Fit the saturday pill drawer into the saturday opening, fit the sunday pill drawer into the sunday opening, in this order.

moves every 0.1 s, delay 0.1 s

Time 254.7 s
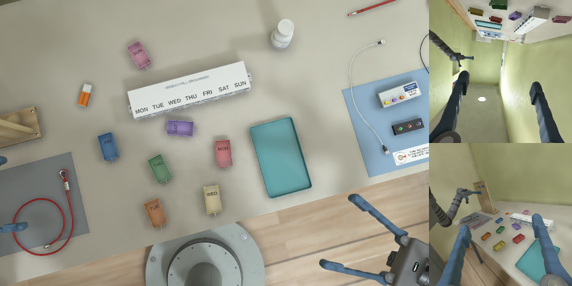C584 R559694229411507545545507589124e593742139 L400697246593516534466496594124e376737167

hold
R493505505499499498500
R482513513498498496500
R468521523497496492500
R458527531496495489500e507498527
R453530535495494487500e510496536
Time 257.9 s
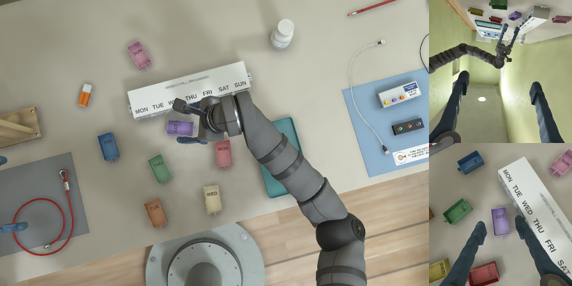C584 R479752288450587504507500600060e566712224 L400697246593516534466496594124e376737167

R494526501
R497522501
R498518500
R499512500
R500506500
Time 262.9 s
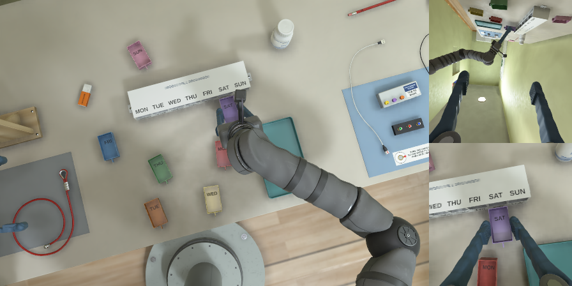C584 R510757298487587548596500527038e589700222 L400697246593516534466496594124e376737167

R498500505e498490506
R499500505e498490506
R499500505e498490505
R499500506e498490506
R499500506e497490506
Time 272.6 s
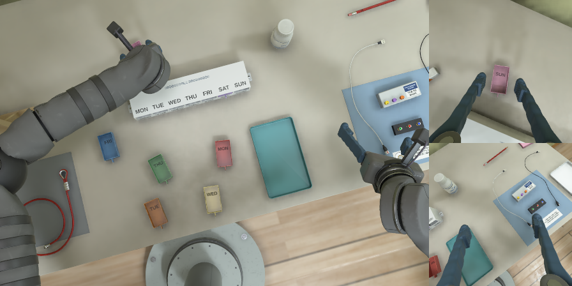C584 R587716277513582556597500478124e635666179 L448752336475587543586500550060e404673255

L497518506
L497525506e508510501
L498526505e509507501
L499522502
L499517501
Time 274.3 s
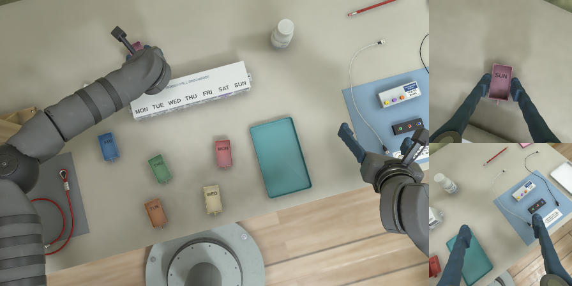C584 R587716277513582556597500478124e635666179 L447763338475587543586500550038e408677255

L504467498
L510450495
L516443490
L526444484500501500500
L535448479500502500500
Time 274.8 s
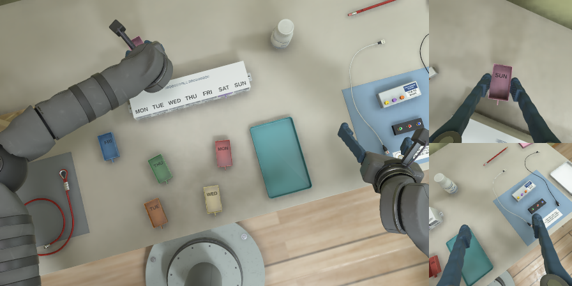C584 R587716277513582556597500478124e635666179 L451748336475586544587499550038e406669256

L544457474500504500500
L550465470499505501500
L555476467499506501500
L558484466499506500500e529489505
L559493465499506500500e533495505
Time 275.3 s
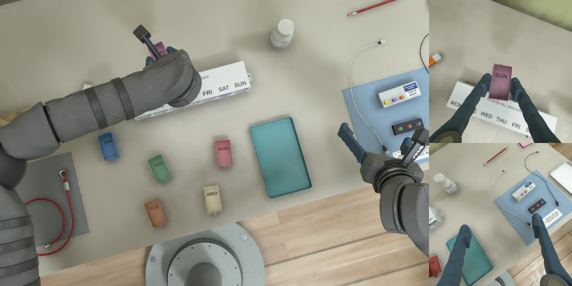C584 R587716277513582556597500477124e635666179 L469733325478586545590500545038e411658257

L560498465500506500500e536499505
L560504465500506500500e539502504
L561509466500506500500e542504503
L560515467500506500500e546501501
L559520468500507500500e548503499
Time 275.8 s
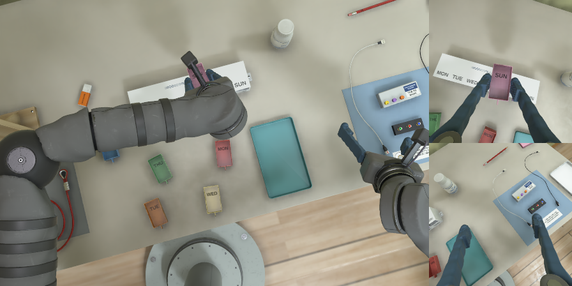C584 R587716277513582556597500477124e635666179 L493733312481586547593500537038e425657259

L558526470500507499500
L555531473500507499500
L549538478499506499500e544521494
L542543484500505499500e541522493
L530543493500504499500
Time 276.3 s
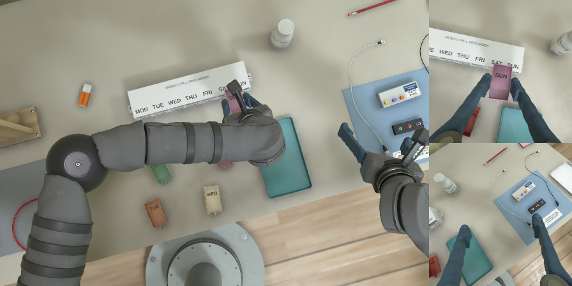C584 R587716277513582556597500477124e635666179 L515745301485587548596500529038e444661258

L518539499
L508527502
hold
hold
hold
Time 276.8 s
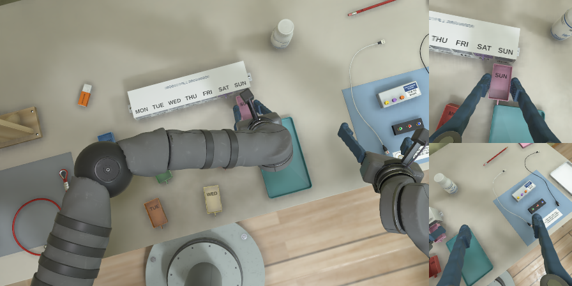C584 R587716277513582556597500478124e635666179 L521757300487587548596500527038e453669256

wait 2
L500500501
L499500503
L499500504
L499500505
L499500505
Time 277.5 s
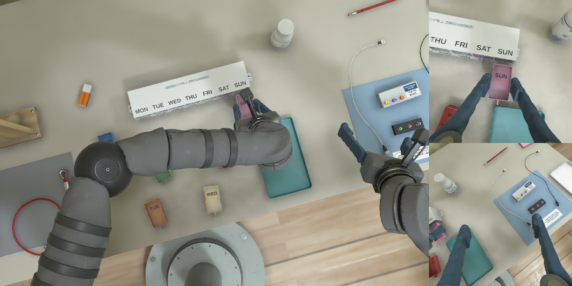C584 R587716277513582556597500478124e635666179 L521757301487587548596500527038e453669256

L498500506
L498500506
L498500506
L498500506
L498500506
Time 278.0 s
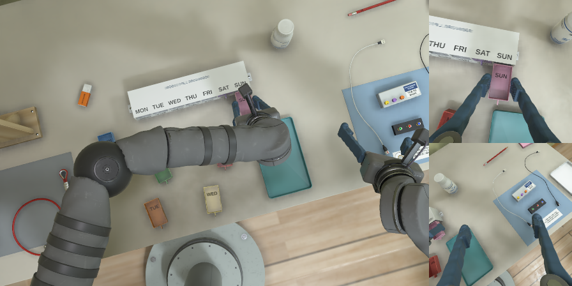C584 R587716277513582556597500478124e635666179 L520757303487587548596499527038e452669256

L498500506
L498500506
L498500508
L498500507
L499500507
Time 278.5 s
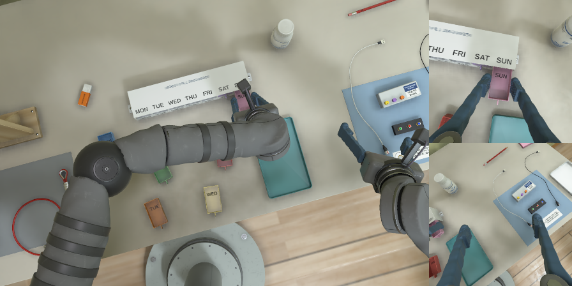C584 R587716277513582556597500478124e635666179 L519757306487587548596500527038e452670256

L498500507
L498500507
L498500506
hold
hold
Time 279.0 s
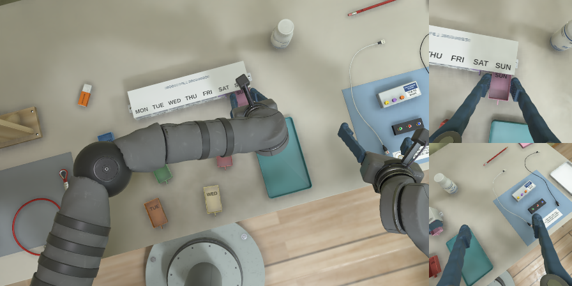C584 R587716277513582556597500478124e635666179 L518757308487587548596500527038e452670256

hold
hold
L500500500500500501510
hold
hold
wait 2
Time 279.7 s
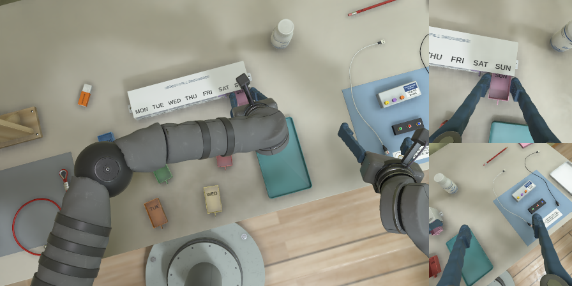C584 R587716277513582556597500478124e635666179 L518757309486587548596500527047e452670256

hold
L502501493501500500500
L505504481503500500500
L509507470505500501500
L510510466507500502500e516496496
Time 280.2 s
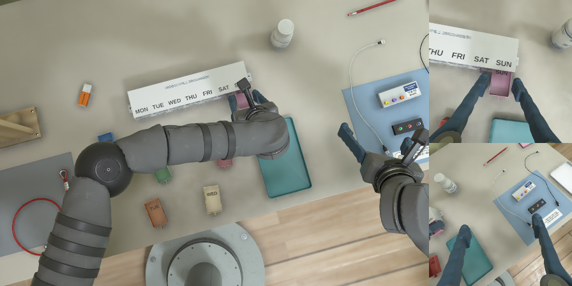C584 R587716277513582556597500478124e635666179 L519758305486586550596500527049e453670256

L509510471507500502500e519494495
L505507482
L502503491
hold
L500500499500500500464
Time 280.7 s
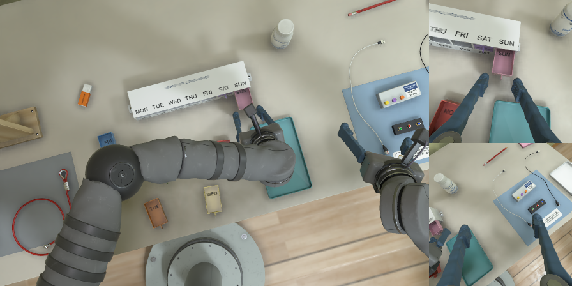C584 R587716277513582556597500478124e635666179 L522761297485582556596500527049e458668255

hold
L500500500
hold
hold
hold
hold
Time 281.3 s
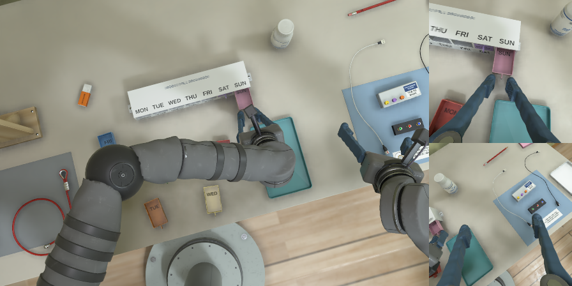C584 R587716277513582556597500478124e635666179 L522761297485582556596500527013e458668255

hold
L499500505
L497500512
L494500520
L492500527
L492501528
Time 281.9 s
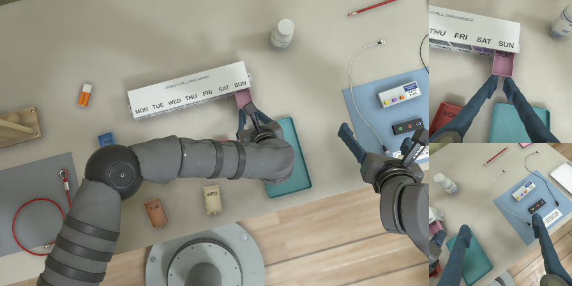C584 R587716277513582556597500477124e635666179 L521760299485582556596500527012e457668255

L493500525
L494500520
L496500516500500500500
L497500511
L498500508
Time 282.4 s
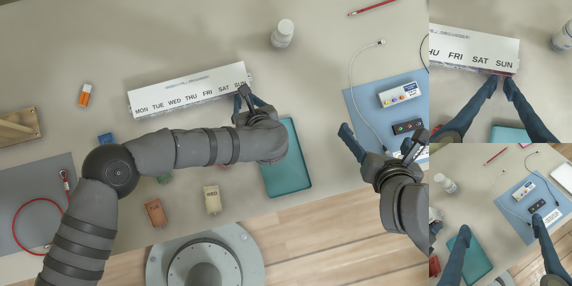C584 R587716277513582556597500478124e635666179 L518761309485582555596500527013e456670255

L499500505
hold
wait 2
L502498495
L504495484501500500540
L508486470500500500540
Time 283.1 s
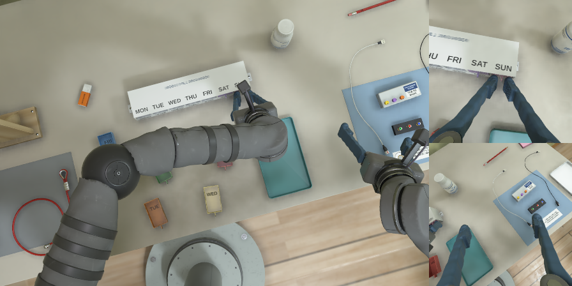C584 R587716277513582556597500478124e635666179 L518761310485582555596500527012e456670255

R500500500 L511475461500500500540
L511461463500500500540
L509452468500500501540e501464499
L507453473500500501540
L505460478499500501540
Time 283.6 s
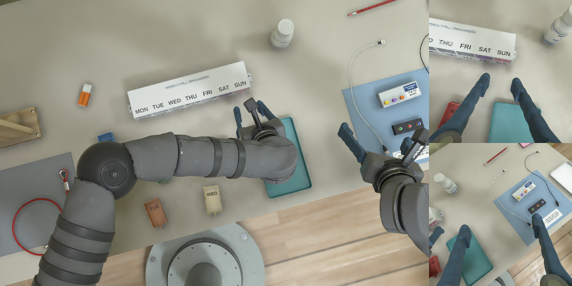C584 R587716277513582556597500478124e635666179 L522750297485582556596499526053e456660255

L503474486499499500540
L502486492499499500531
hold
L500498499
hold
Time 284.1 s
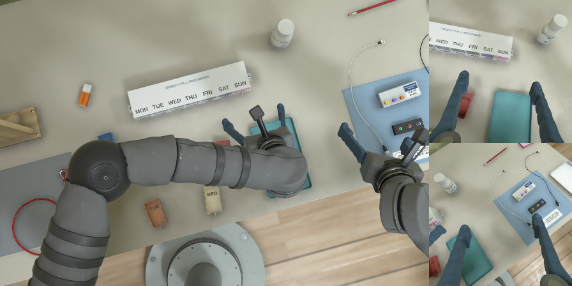C584 R587716277513582556597500478124e635666179 L523740292485582555596500527124e456653255

hold
hold
hold
hold
hold
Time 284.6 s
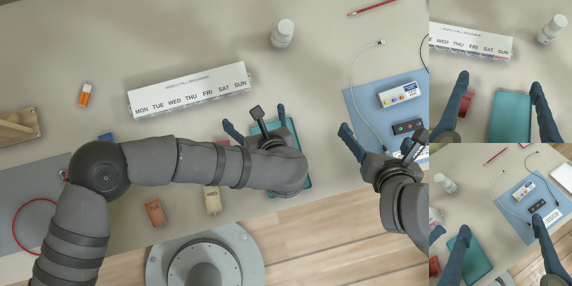C584 R587716277513582556597500478124e635666179 L523739292485582555596500527124e457653255

hold
hold
hold
hold
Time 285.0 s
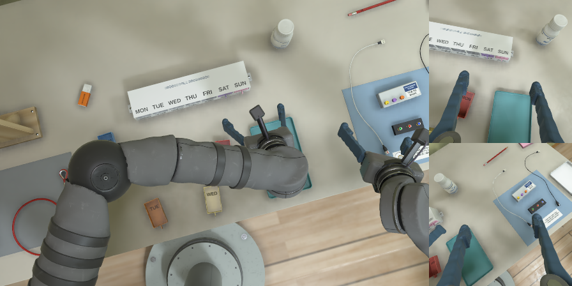C584 R587716277513582556597500478124e635666179 L523739292485582555596500527124e457652255

hold
hold
hold
hold
hold
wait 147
done
